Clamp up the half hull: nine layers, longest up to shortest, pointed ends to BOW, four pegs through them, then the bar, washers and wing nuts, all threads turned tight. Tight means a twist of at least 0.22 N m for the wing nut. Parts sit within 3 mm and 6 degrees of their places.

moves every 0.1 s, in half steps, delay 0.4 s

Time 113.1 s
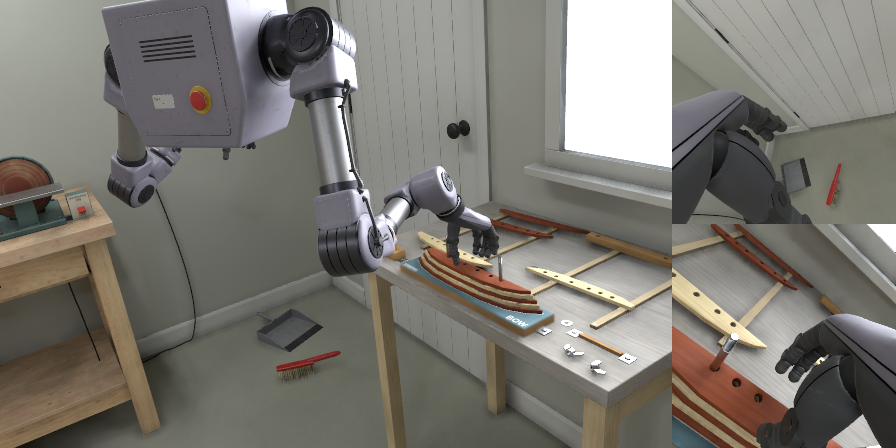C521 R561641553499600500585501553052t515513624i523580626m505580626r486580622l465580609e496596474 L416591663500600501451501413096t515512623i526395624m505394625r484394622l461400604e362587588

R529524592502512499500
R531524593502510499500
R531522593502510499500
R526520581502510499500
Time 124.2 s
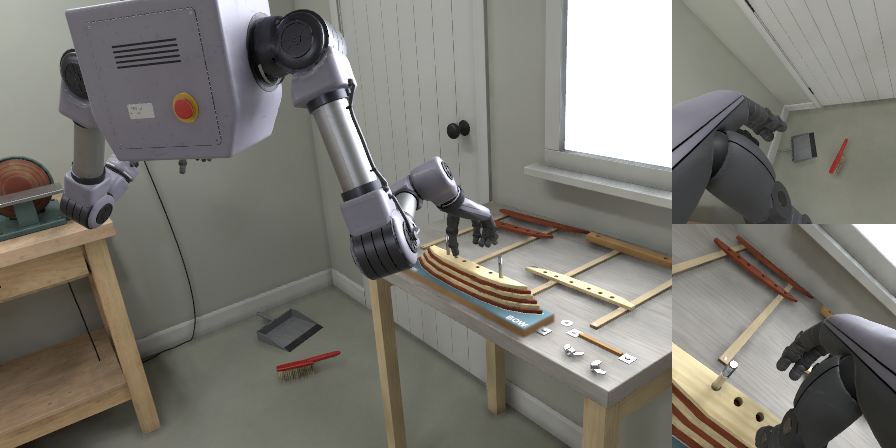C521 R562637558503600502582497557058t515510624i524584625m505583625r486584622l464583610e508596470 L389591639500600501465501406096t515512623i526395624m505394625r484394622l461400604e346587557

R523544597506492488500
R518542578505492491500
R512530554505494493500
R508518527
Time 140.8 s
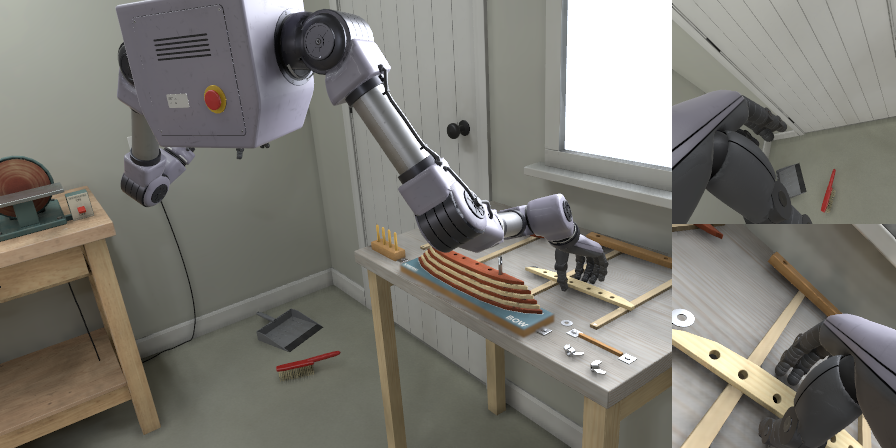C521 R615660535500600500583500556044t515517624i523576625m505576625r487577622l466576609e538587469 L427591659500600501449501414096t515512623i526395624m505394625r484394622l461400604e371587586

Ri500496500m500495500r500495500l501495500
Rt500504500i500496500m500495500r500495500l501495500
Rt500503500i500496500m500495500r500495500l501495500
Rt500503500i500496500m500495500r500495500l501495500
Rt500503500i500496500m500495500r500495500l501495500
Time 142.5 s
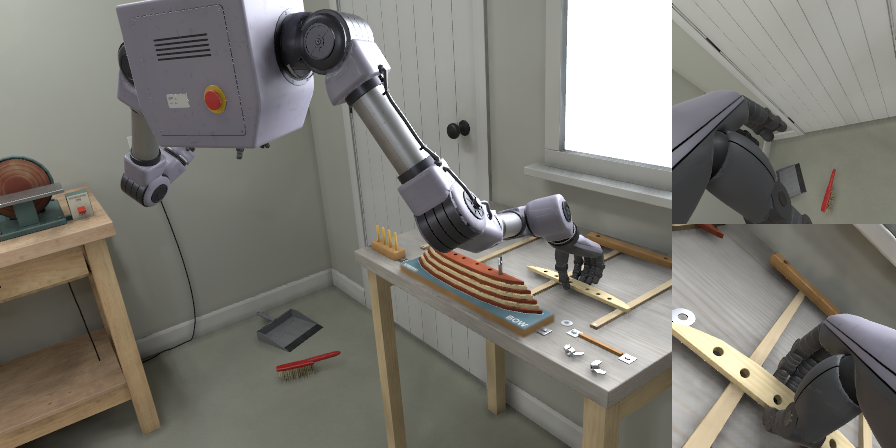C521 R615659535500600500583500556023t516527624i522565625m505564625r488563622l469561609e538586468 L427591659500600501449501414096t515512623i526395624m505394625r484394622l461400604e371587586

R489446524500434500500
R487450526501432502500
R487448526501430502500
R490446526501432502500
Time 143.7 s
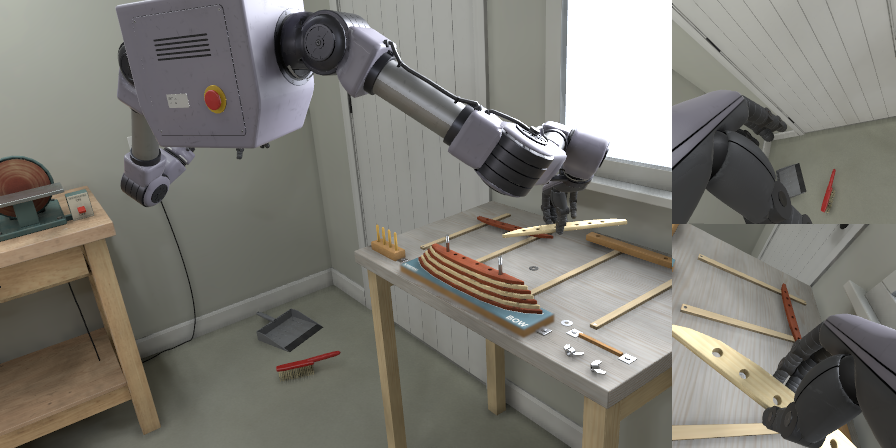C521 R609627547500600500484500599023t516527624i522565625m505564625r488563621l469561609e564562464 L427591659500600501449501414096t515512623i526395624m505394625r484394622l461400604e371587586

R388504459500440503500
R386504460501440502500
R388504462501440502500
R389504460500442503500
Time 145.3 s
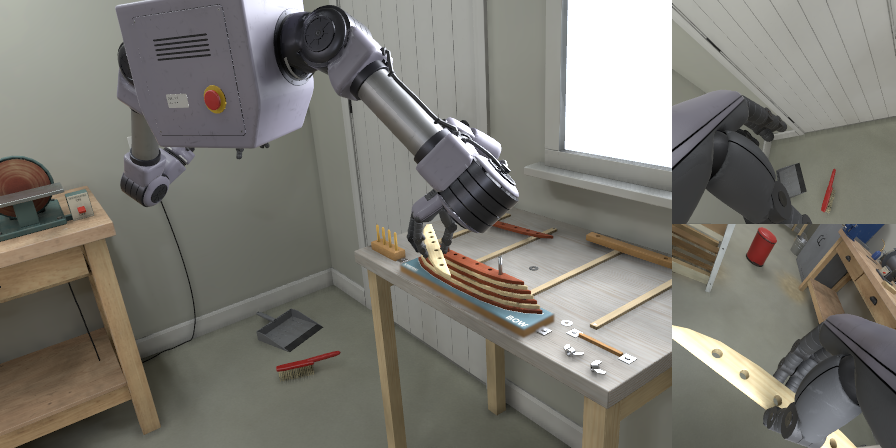C521 R538625524500600500400500493023t515527624i522565625m505564625r488564622l469560609e546572451 L427591659500600501449501414096t515512623i526395624m505394625r484394622l461400604e371587586

B494482528
B491473543
B489465556
R502500499 B488459565
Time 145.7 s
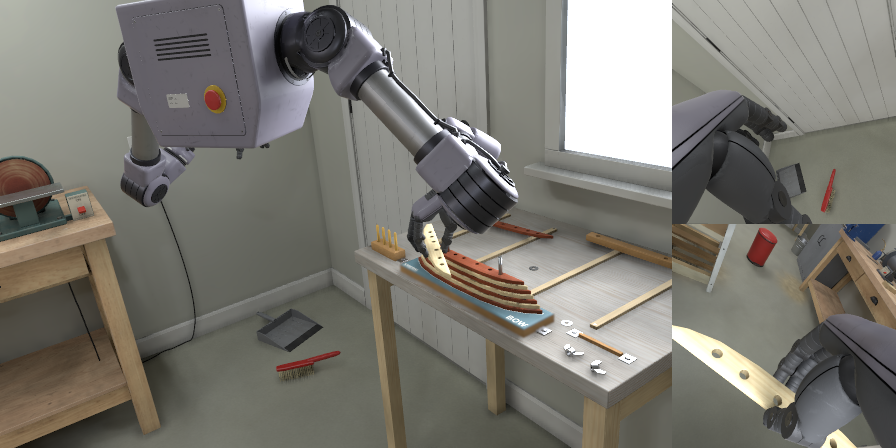C521 R538625524500600500400500493023t515527624i522565625m505564625r488563622l469560609e547572451 L427591659500600501449501414096t515512623i526395624m505394625r484394622l461400604e371587584

B487454572
B487451576
B487452575
B487454572
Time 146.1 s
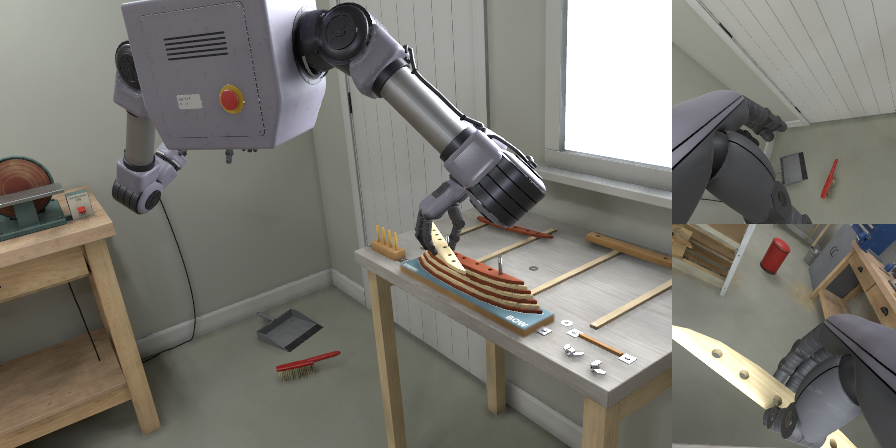C521 R545625527500600500402500480023t515527624i522565625m505564625r488563622l469560609e565572457 L417591646500600501461501408096t515512623i526395624m505394625r484394622l461400604e371587562

B488458567
B489464557
B491472546
B494480533
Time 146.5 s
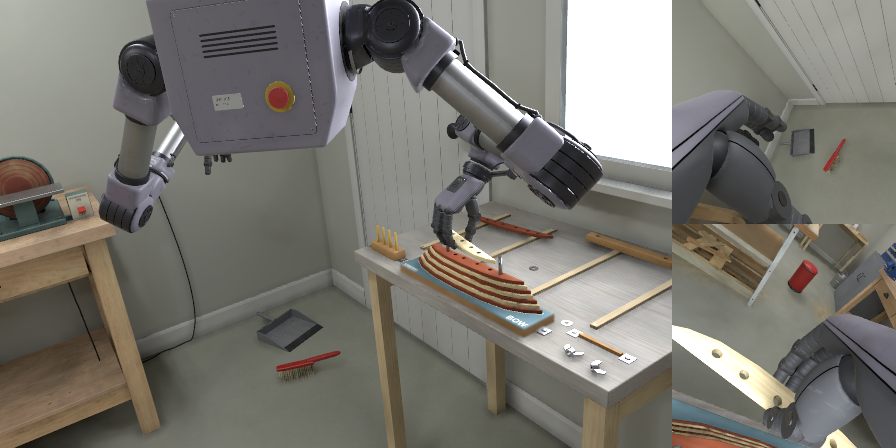C521 R555625534500600500409500459023t515527624i522565625m505564625r488563622l469560609e591572470 L404591622500600501482501402096t515512623i526395624m505394625r484394622l461400604e378587530

B497489519
hold
hold
hold
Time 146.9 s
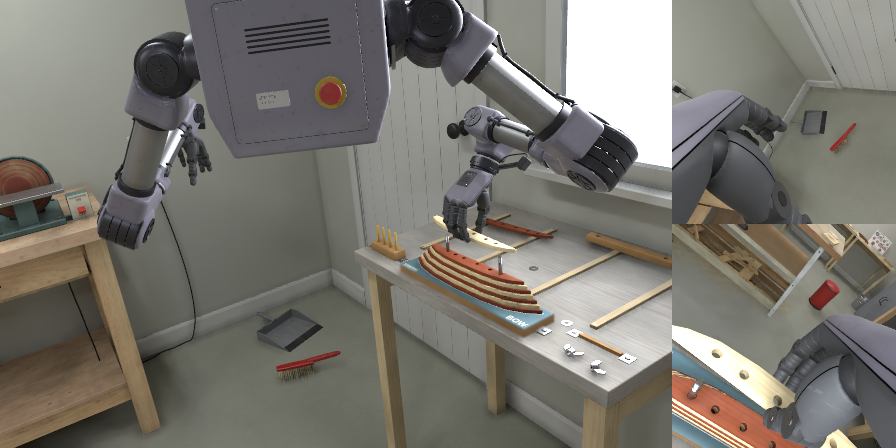C521 R562625540500600499416500445023t515527624i522565625m505564625r488563622l469560609e605572481 L399591604500600501498501400096t515512623i526395624m505394625r484394622l461400604e386587511

hold
hold
hold
R502508496500498500500
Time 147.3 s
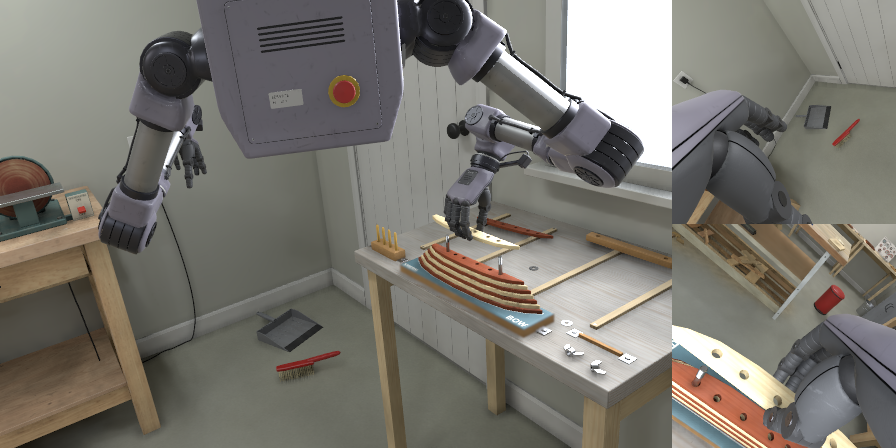C521 R562625541500600500417500444023t515527624i522565625m505564625r488563622l469560609e606572482 L398591602500600501500501400096t515512623i526395624m505394625r484394622l461400604e387587510

R502516493500496500500
R502514493500496500500
R500506497
hold
hold
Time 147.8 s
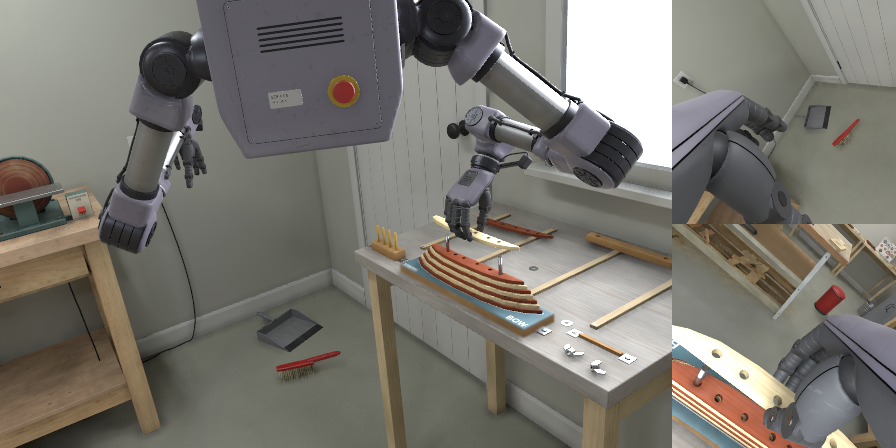C521 R562627540500600500418500443023t515527624i522565625m505564625r488563622l469560609e604573481 L398591602500600501500501400096t515512623i526395624m505394625r484394622l461400604e387587510

R501510504500500503500
R501520507498500504500
R499520506
R498516501
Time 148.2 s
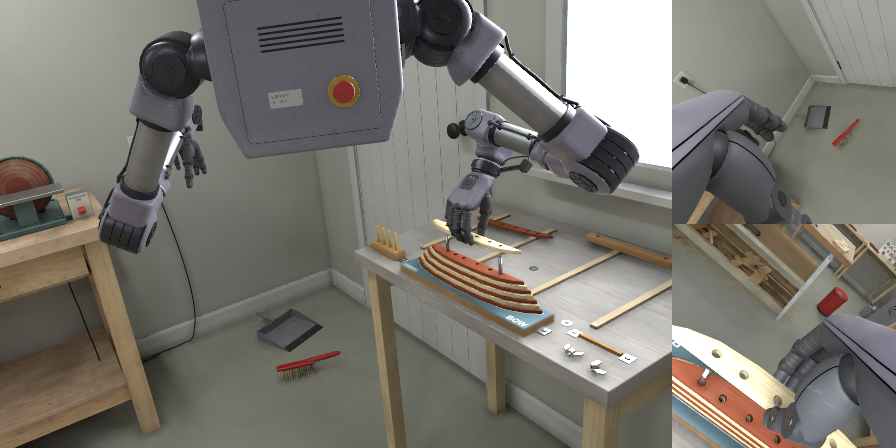C521 R562628540500600500419500442023t515527624i522565625m505564625r488563622l469560609e604574481 L398591602500600501500501400096t515512623i526395624m505394625r484394622l461400604e387587510

R502512499
R500510500
Rt506542480i498477491m500484493
hold
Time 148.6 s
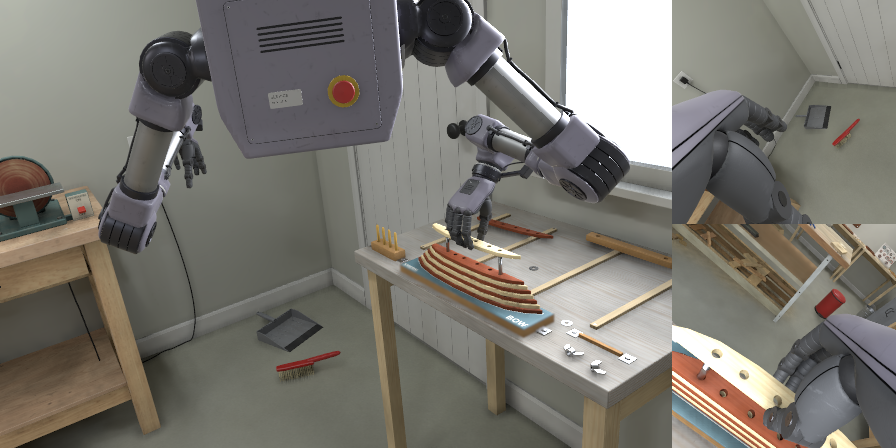C521 R562632541498600499419498442023t515527624i522565625m505564625r488563622l469560609e599578481 L398591602500600501500501400096t515512623i526395624m505394625r484394622l461400604e387587510

R500500500
hold
hold
R503506500498500504500
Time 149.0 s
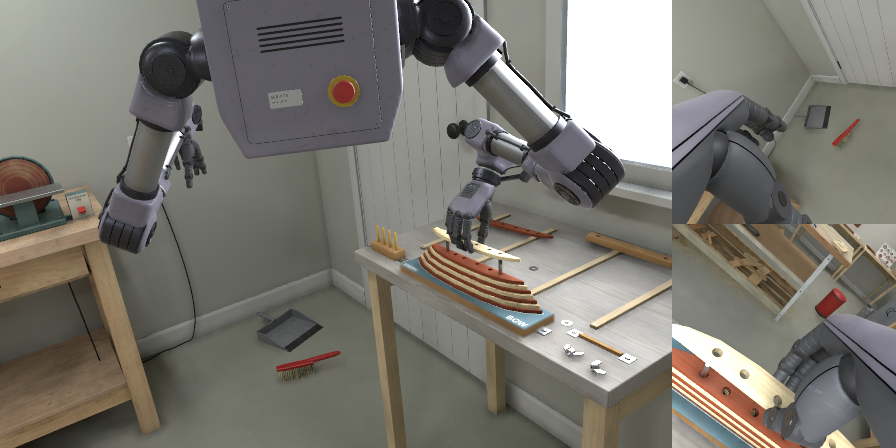C521 R562633541498600499419498442023t515527624i522565625m505564625r488563622l469560609e598579481 L398591602500600501500501400096t515512623i526395624m505394625r484394622l461400604e387587510

R505512503495500509500
R505514503496500511500
R505514503496500508500
R504516502
R501518502500502500500
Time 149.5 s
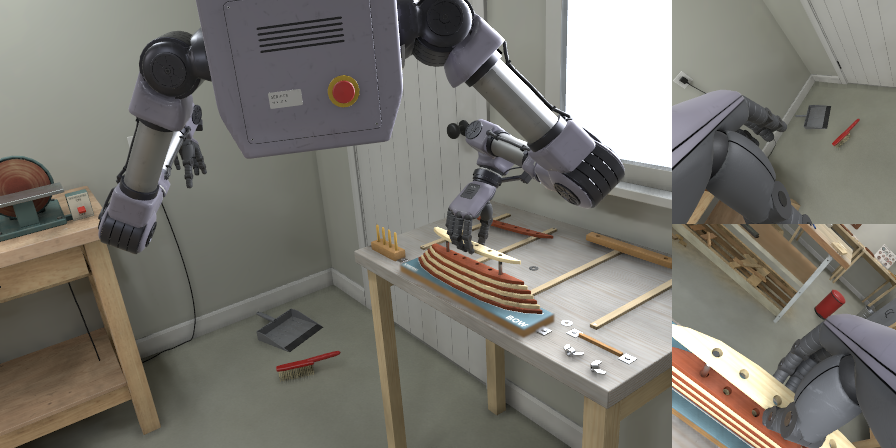C521 R563634541495600497419494442023t516527624i522565625m505564625r488563622l469560609e598579482 L398591602500600501500501400096t515512623i526395624m505394625r484394622l461400604e387587510

R500520500504502492500
R496522498507500487500
R496522498507500489500
R499520498
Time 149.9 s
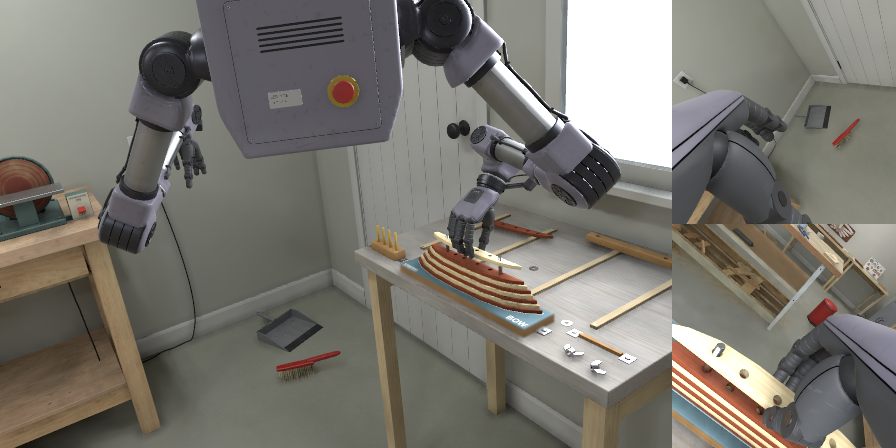C521 R563637541491600495419490442023t516527624i522565625m505564625r488563622l469560609e596580482 L398591602500600501500501400096t515512623i526395624m505394625r484394622l461400604e387587510

R500514500
R500504500499500498500
R500502500
hold
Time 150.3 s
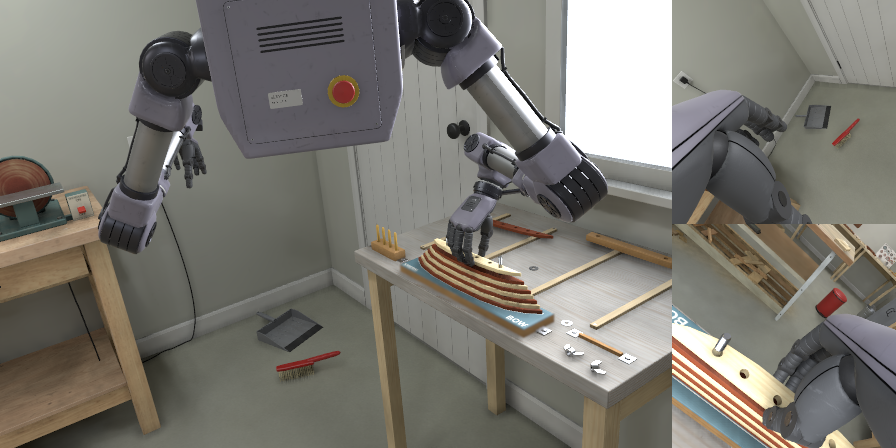C521 R563642541497600499419497442023t516527624i522565625m505564625r488563622l469560609e590585479 L398591602500600501500501400096t515512623i526395624m505394625r484394622l461400604e387587510

R500500500
hold
hold
hold
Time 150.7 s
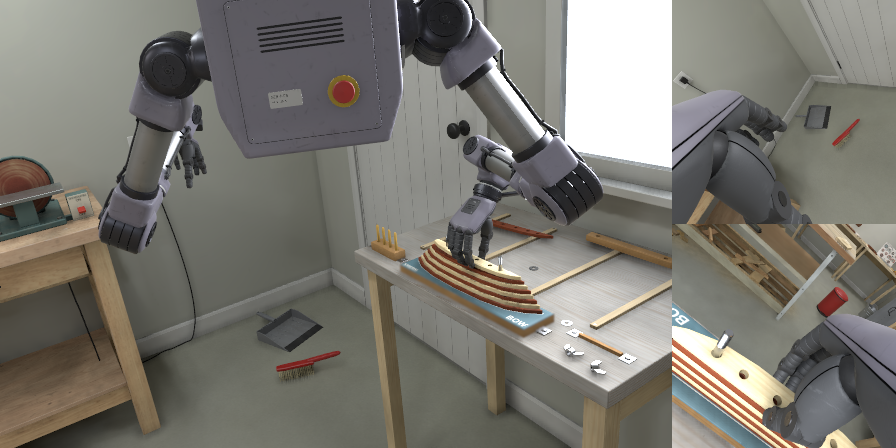C521 R562642541498600499419497442023t516527624i522565625m505564625r488563622l469560609e589585480 L398591602500600501500501400096t515512623i526395624m505394625r484394622l461400604e387587510

Rt504537484i498480492m500486493r500494498
Rt501516496i499492498m500494498r500498499
Rt500499500i500501500m500500501r500501500
Rm500501500l500501500
Ri500501500r500501500
Rt500501500i500501500m500502500r500501500l500502500
Rt500499500i500502500m500503500r500503500l499503500
Rt500495499i501506500m500507500r499507500l498507500
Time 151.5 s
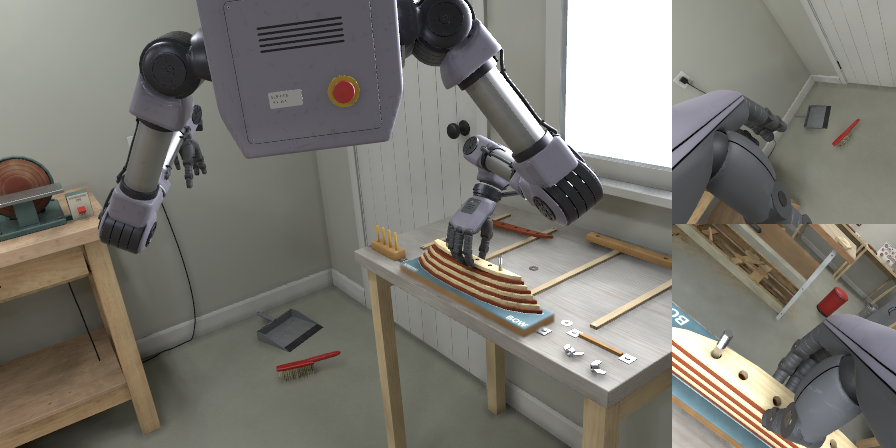C521 R562642541498600499419497442026t516524624i522566625m505564625r488564622l469560609e589585480 L398591602500600501500501400096t515512623i526395624m505394625r484394622l461400604e387587510

Rt500493499i501508500m500511500r499510500l497512500
Rt500495500m500508500
Rt500499500i500502500m500503500r500504500l499507500
Rt500501501
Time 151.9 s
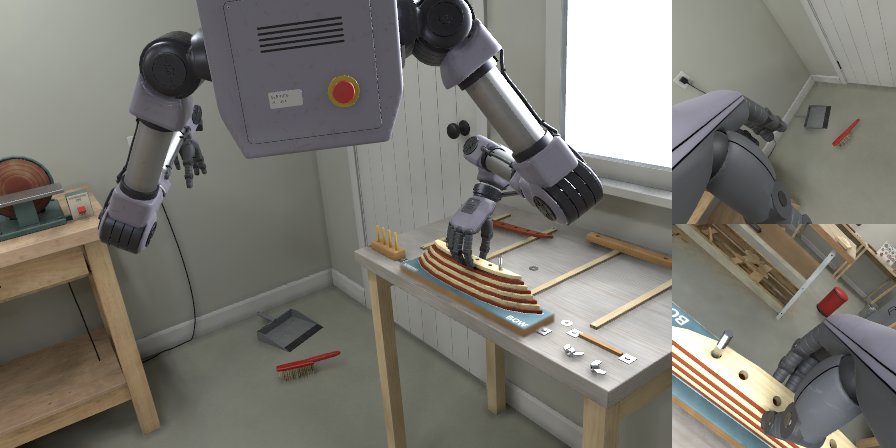C521 R562642541498600499419498442029t516523624i522568625m505567625r488566622l469563609e589585480 L398591602500600501500501400096t515512623i526395624m505394625r484394622l461400604e387587510

R500498500
R501480502
R503458508500502500500
R513464523500520500500
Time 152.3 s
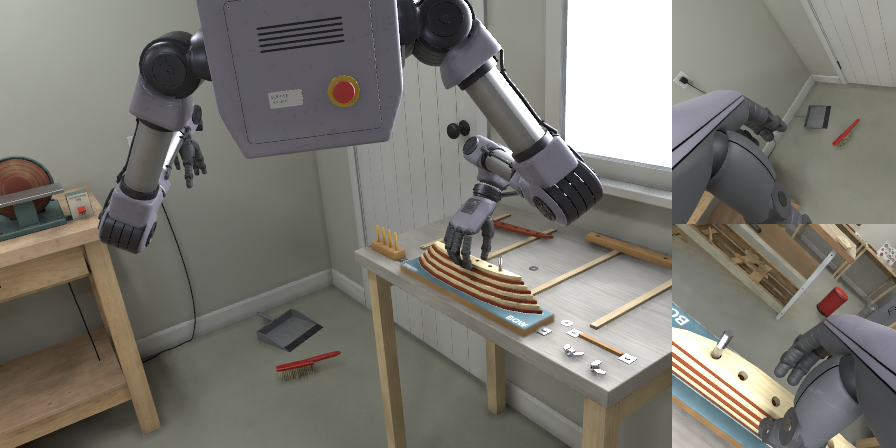C521 R562642541498600499419498442041t516518624i523574625m505575625r487575622l466575609e589585480 L398591602500600501500501400096t515512623i526395624m505394625r484394622l461400604e387587510

R522484541500546500500
R528502552500560500500
R530508560500564500500
R531512562502566499500
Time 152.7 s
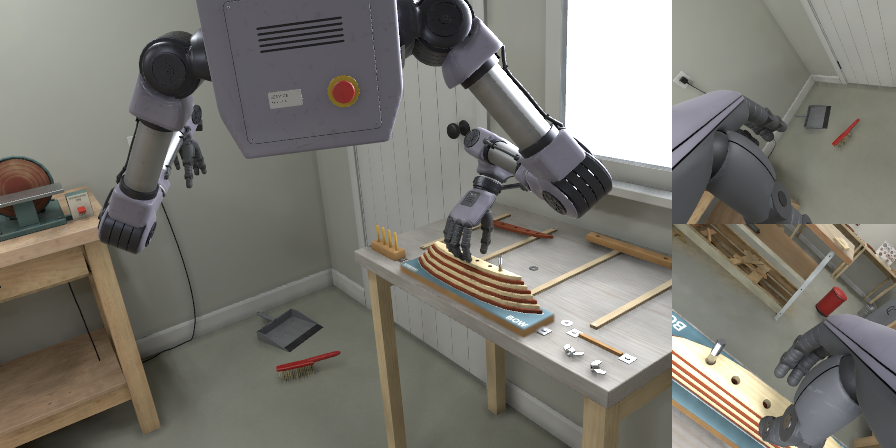C521 R563636543498600499416498446041t516519625i523574625m505575625r487575622l466575609e597580481 L398591602500600501500501400096t515512623i526395624m505394625r484394622l461400604e387587510

R533512564502566499500
R533512561502566499500
R531514565502566499500
R533514564502566499500
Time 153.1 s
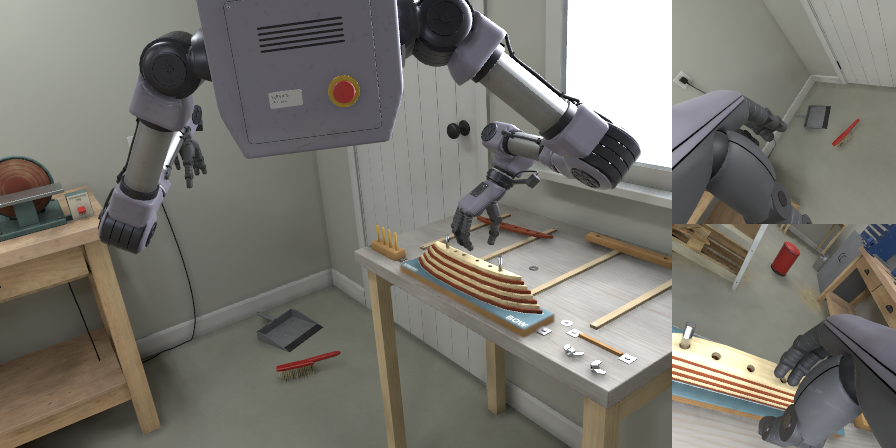C521 R569637554498600499401498488041t516519625i523574625m505575625r487575622l466575609e607571484 L398591602500600501500501400096t515512623i526395624m505394625r484394622l461400604e387587510

R533514564502566499500
R533512564502566499500
R531512562502564499500
R533514564502566499500
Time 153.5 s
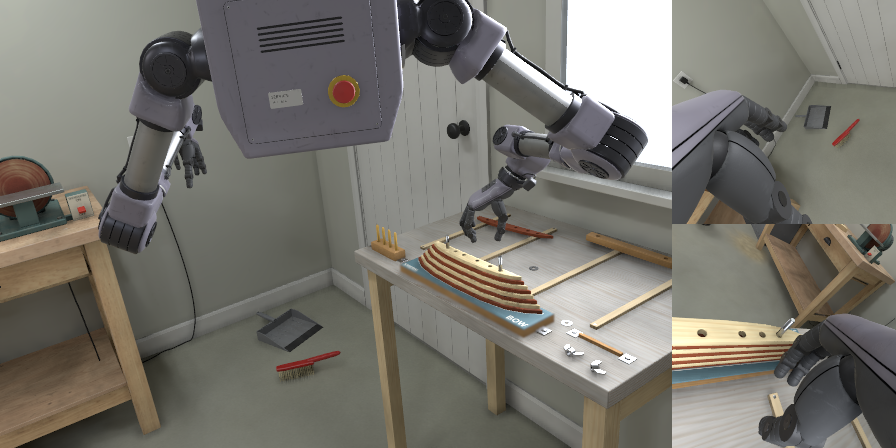C521 R576640567499600500406499533041t516519625i523574625m505575625r487575622l466575609e608570485 L398591602500600501500501400096t515512623i526395624m505394625r484394622l461400604e387587510

R533514564502566499500
R531512562502564499500
R531512562502564499500
R531514562500566497500
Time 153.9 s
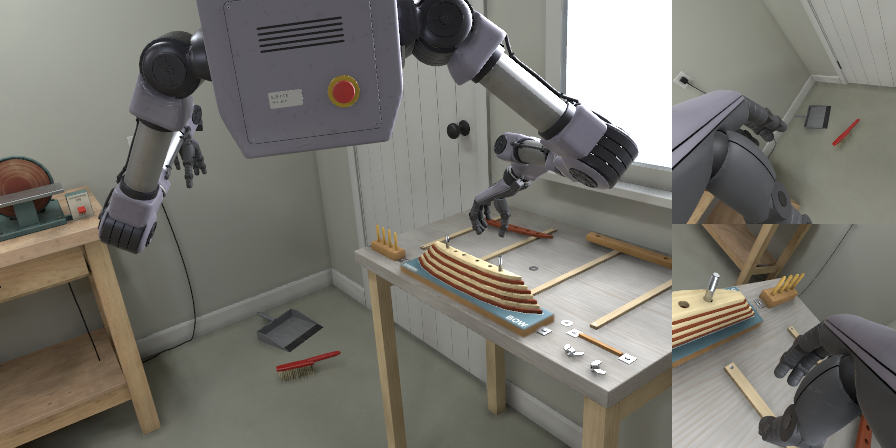C521 R582642580499600500431499572041t516519625i523574625m505575625r487575622l466575609e603575485 L398591602500600501500501400096t515512623i526395624m505394625r484394622l461400604e387587510

R531514562499566498500
R531514562499564498500
R533512564500566497500
R530512563500566497500
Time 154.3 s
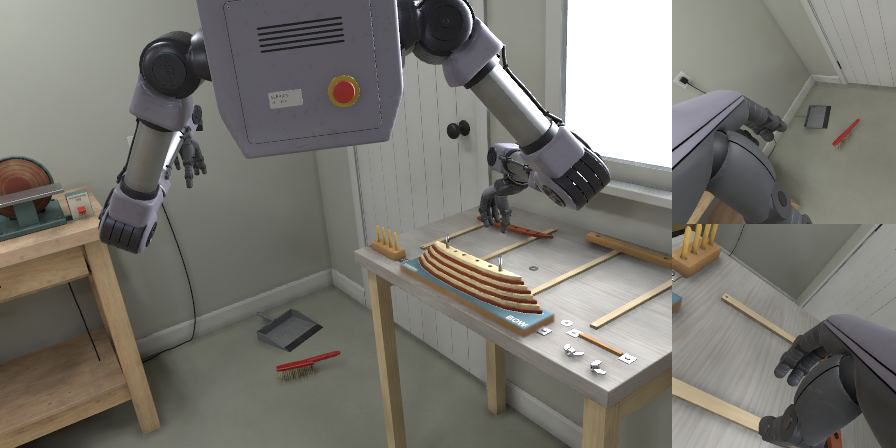C521 R589644593499600501470499595041t516519625i523574625m505575625r487575622l466575609e592585490 L398591602500600501500501400096t515512623i526395624m505394625r484394622l461400604e387587510

R529514562500564497500
R530514563499564498500
R530512563499566498500
R529512562500566497500
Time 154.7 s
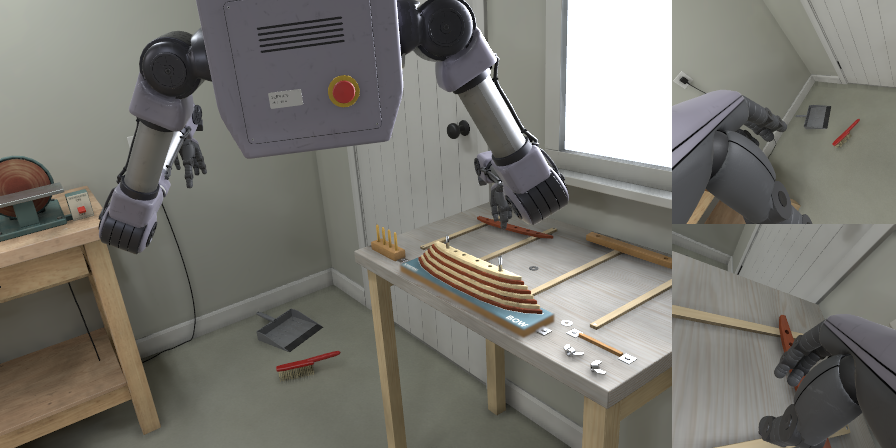C521 R595647606499600500516500599041t516519625i523574625m505575625r487575622l466575609e579593502 L398591602500600501500501400096t515512623i526395624m505394625r484394622l461400604e387587510

R528516557500564497500
R519532543499546498500
R510546525499524498500
R503550508500510497500
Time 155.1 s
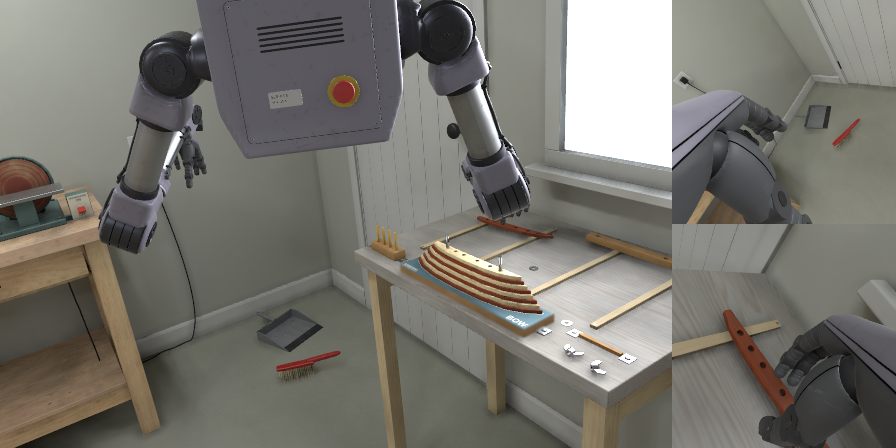C521 R602649619499600500558500581041t516519625i523574625m505575625r487575622l466575609e569594519 L398591602500600501500501400096t515512623i526395624m505394625r484394622l461400604e387588510

R498540501
R498522501500500500500
R500508500
hold
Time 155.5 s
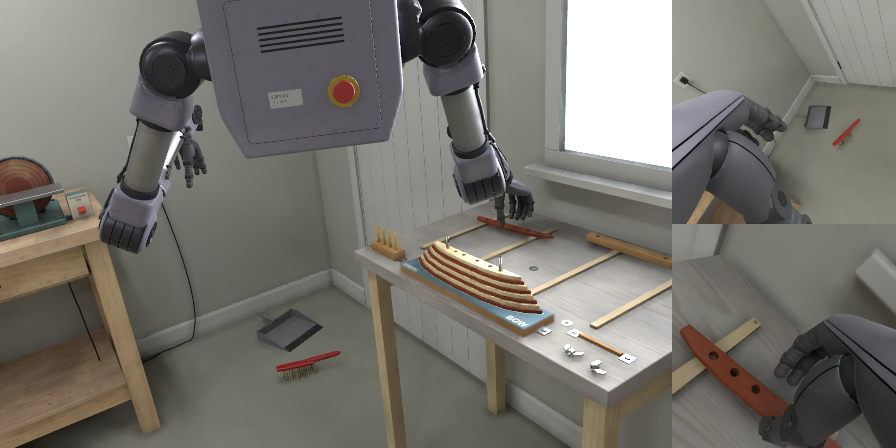C521 R605657625500600500575500566040t516519625i523574625m505575625r487575622l466575609e563591532 L398591602500600501500501400096t515512623i526395624m505394625r484394622l461400604e387587510

hold
Rt499502500i500499500r500498500
Rt499505500i500495500m500496500r500495500l501496500
Rt500506500r501494500
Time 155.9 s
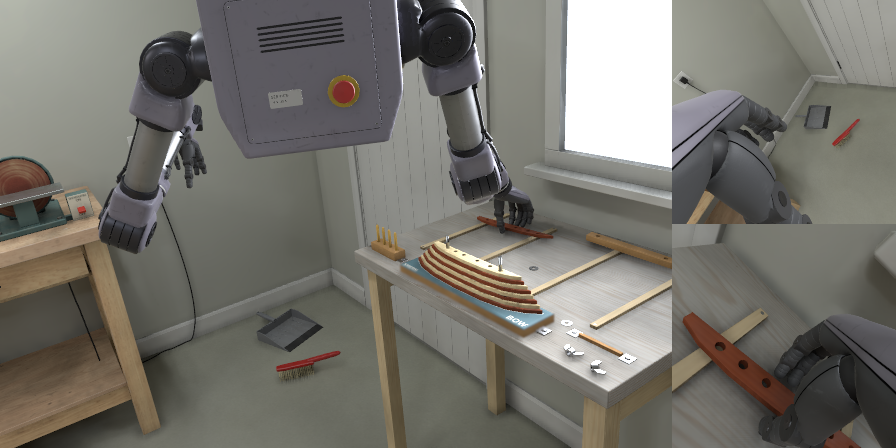C521 R604660625500600500575500566040t516519625i523574625m505575625r487575622l466575609e563591533 L398591602500600501500501400096t515512623i526395624m505394625r484394622l461400604e387587510

Rt500506500i500495500m500496500r501494500l501496500
Rt500505500i500495500m500496500r501494500l501495500
Rt500505500i500495500m500496500r501494500l501495500
Rt500505500i500495500m500496500r501494500l501495500
Rt500500499i500499500m500496501r501494500l501495500
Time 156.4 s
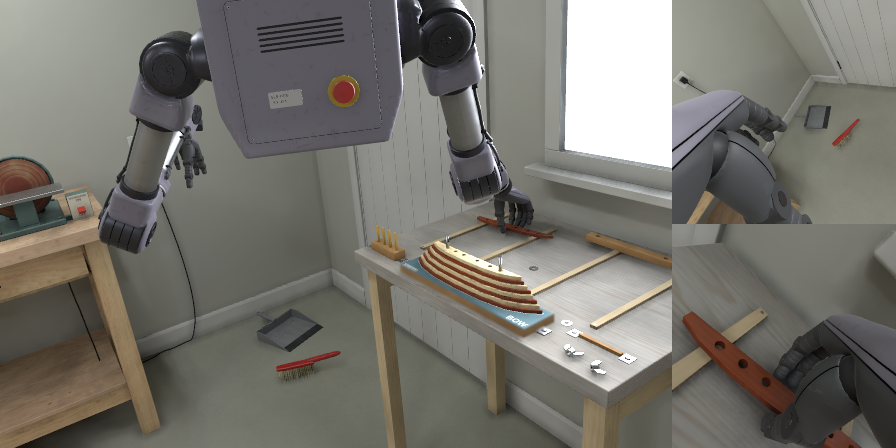C521 R604660625500600500575500566032t515524625i523570625m505572625r487570622l467571610e563591533 L398591602500600501500501400096t515512623i526395624m505394625r484394622l461400604e387587510

Rt500500499m500496500r500499499l501495500
R500500500i500500499m500495500l501494500
Rt500501500m500494500l501494500
Rt500504499i500497499m500499499l500498500
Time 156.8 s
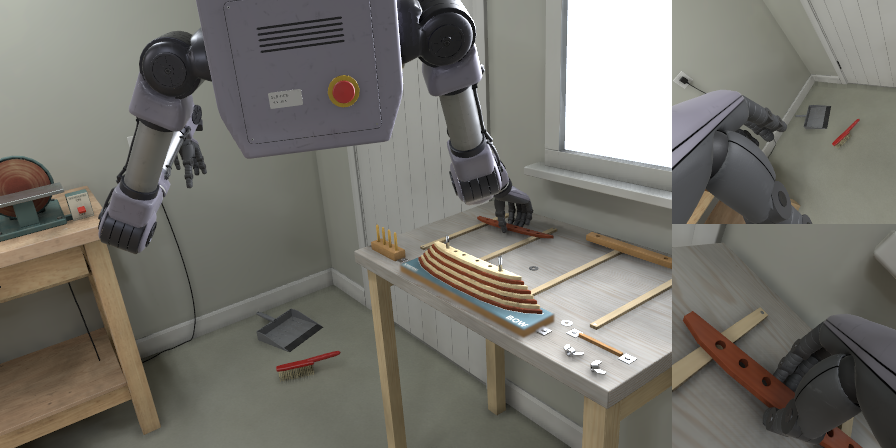C521 R605660625500600500575500566024t515527625i522566626m505567625r488563622l468566610e563591533 L398591602500600501500501400096t515512623i526395624m505394625r484394622l461400604e387587510

Rt502523493i499488497m500496497r500498500
Rt504538484i498480494m500492496r500496499
R500498500t506543479i498477491m500488495r500495498
R500476500i498476490m500487494r501493498
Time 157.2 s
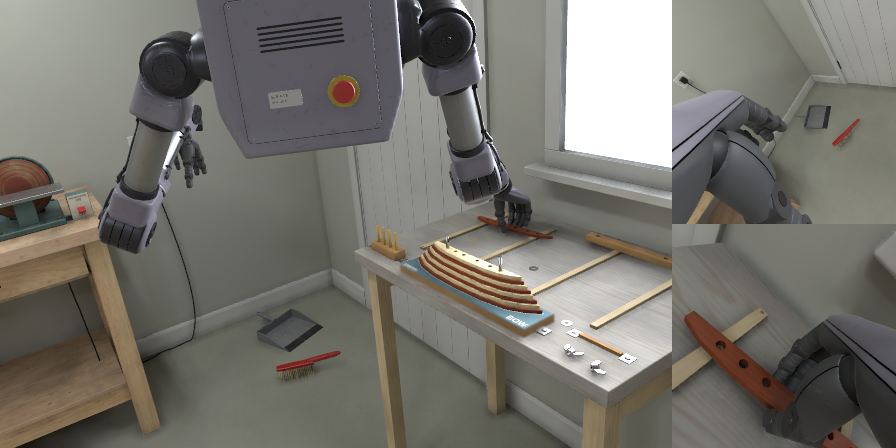C521 R605660625500600500575500566024t515525625i522566625m505563626r488563621l469559610e563591533 L398591602500600501500501400096t515512623i526395624m505394625r484394622l461400604e387587510

R501448502i498475490m500485494l500499500
R506418501500490500500r500494498
R507398499500478500500t506541479m500486494r501493498
R509386498500470500500
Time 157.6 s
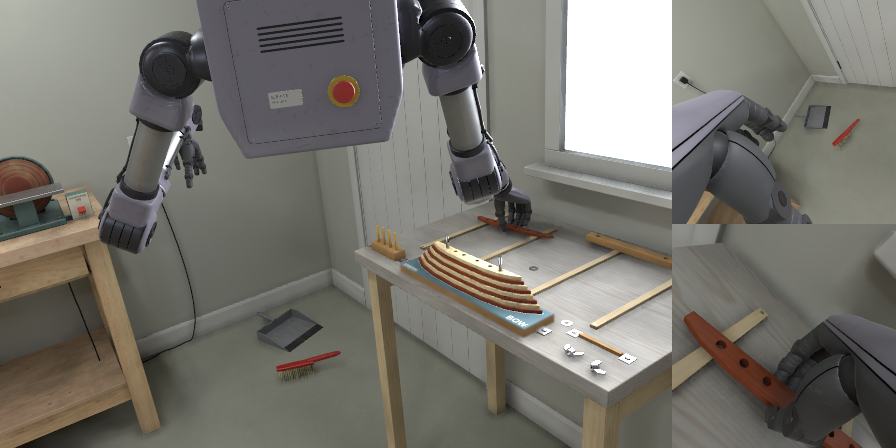C521 R604659625500600500575500566020t515530624i522565625m505564625r488563621l469560610e563591532 L398591602500600501500501400096t515512623i526395624m505394625r484394622l461400604e387587510

R510384497500466500500
R519388495500466500500
R529392495498464501500
R542418495498470501500
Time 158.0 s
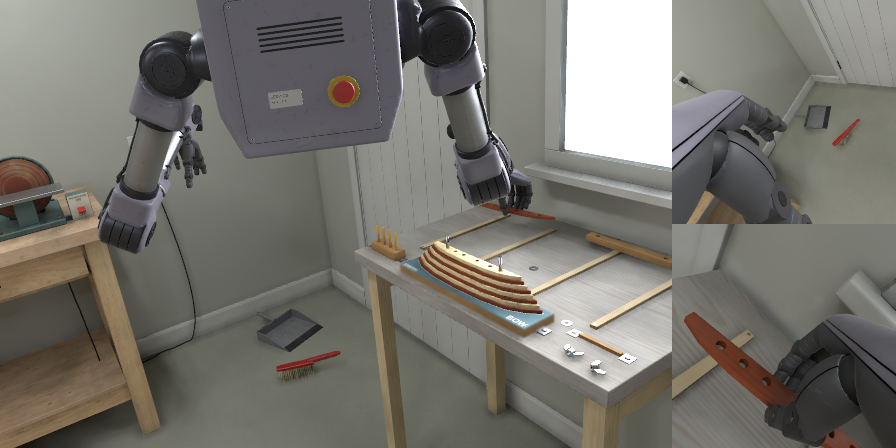C521 R606641625500600500568500573019t515529624i522564625m505563625r488562622l469559610e570592527 L398591602500600501500501400096t515512623i526395624m505394625r484394622l461400604e387587510

R551448493500476500500
R537478491500486500500
R515492496
hold
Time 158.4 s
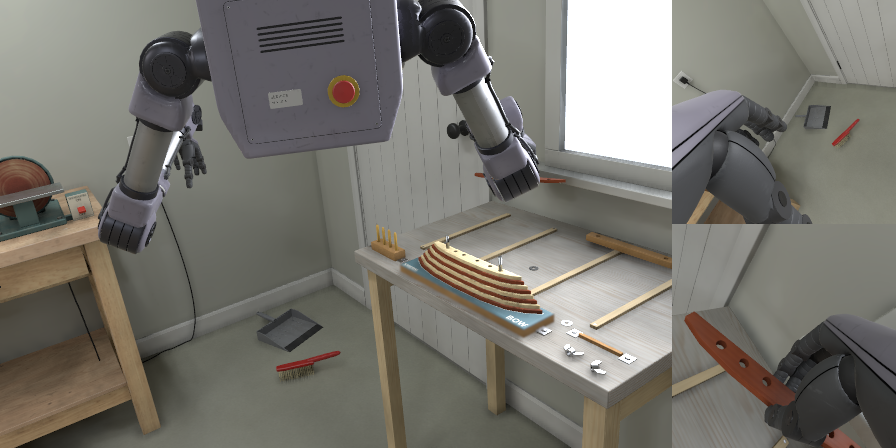C521 R610619624501600500549500587019t515529624i522564625m505563625r488562622l470559610e585586523 L398591602500600501500501400096t515512623i526395624m505394625r484394622l461400604e387587510

hold
hold
B499503498
B497510493
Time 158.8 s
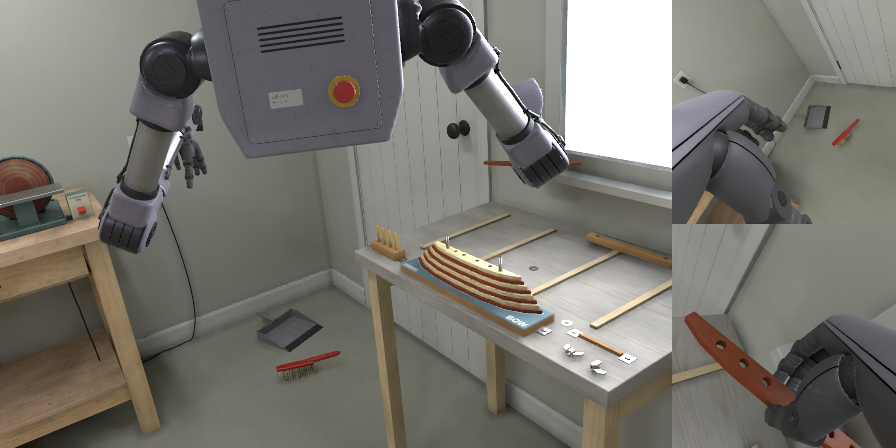C521 R616614623501600500541500591019t515529624i522564625m505563625r488562622l470559610e591582522 L398591602500600501500501400096t515512623i526395624m505394625r484394622l461400604e387587510

B495520487
B493529481
B492538474
B490545469
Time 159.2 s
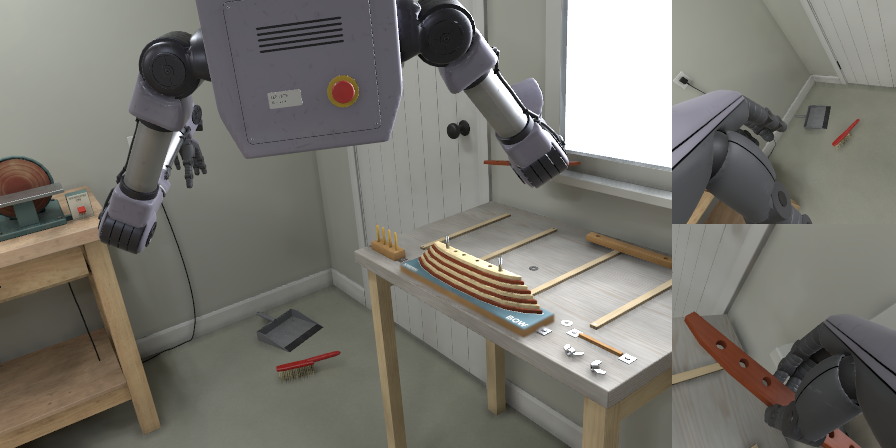C521 R616614622501600500542500591019t515529624i522564625m505563625r488562622l470559610e590582520 L398591602500600501499501400096t515512623i526395624m505394625r484394622l461400604e386587510

B489552465
B487558461
R497502500 B486563458
B486568454
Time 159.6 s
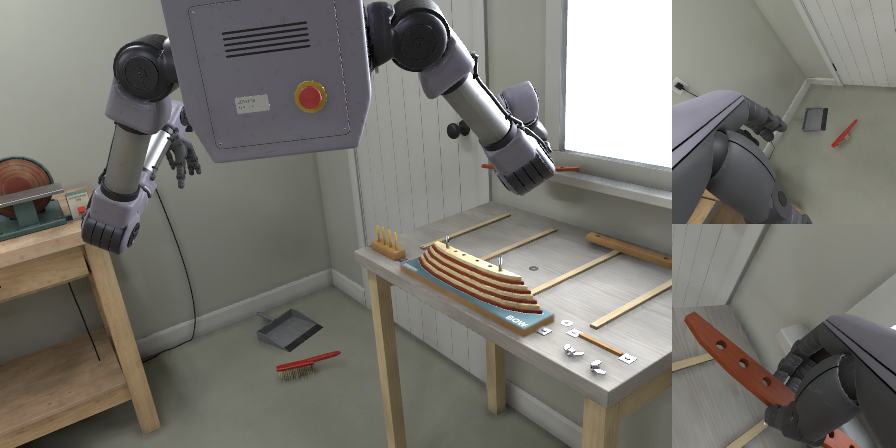C521 R610614609501600500548500588019t515529624i522564625m505563625r488562622l470559610e577582510 L391591605500600501492501400096t515512623i526395624m505394625r484394622l461400604e373588514

B486570453
B485570453
B485570452
B485570453
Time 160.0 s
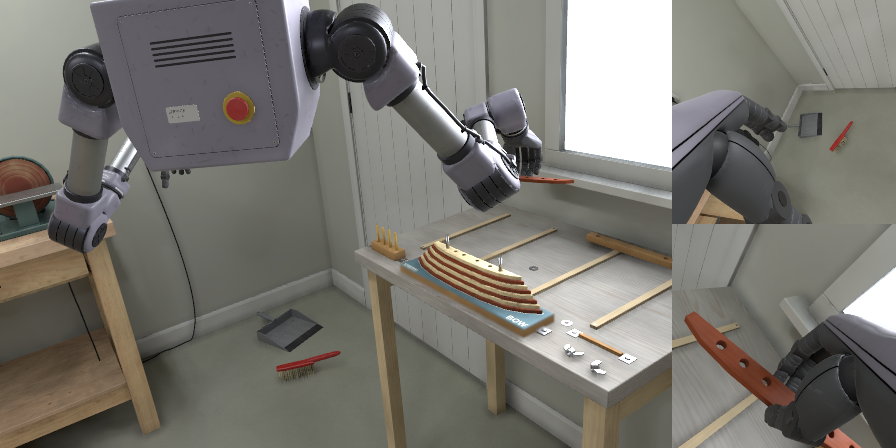C521 R598614587501600500558500581019t515529624i522564625m505563625r488562622l470559610e553582493 L380591610500600501480501402096t515512623i526395624m505394625r484394622l461400604e351588522

B486569454
B486566456
B487561458
B488553464
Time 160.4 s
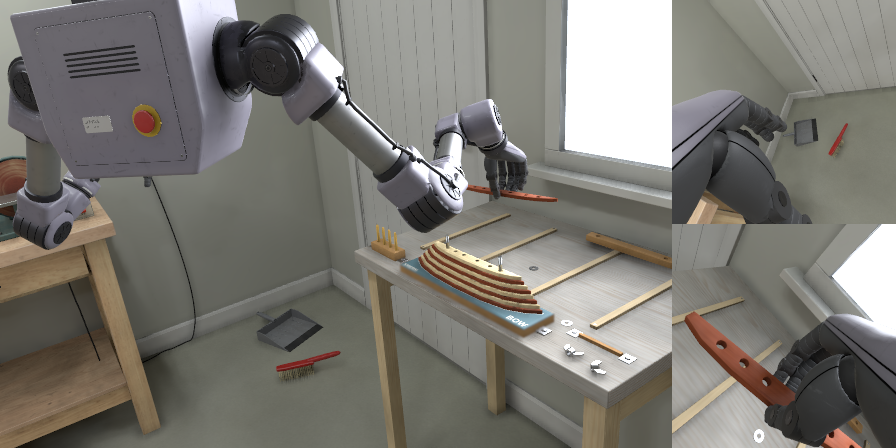C521 R581614566501600500569500572019t515529624i522564625m505563625r488562622l470559610e524582479 L368591618500600501467501406096t515512623i526395624m505394625r484394622l461400604e328588535

B490548468
B491540473
B493532478
B494524483
